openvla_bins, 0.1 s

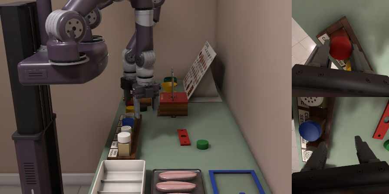R 2 65 1462, 2 95 31, 94 -13 33, 64. L -63 31 1689, 3 95 30, 71 19 -67, 46. Base. Camera 649, -3 -95 -31

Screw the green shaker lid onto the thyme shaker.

139 129 125 130 108 122 175 128 128 128 128 128 128 116 128 128 128
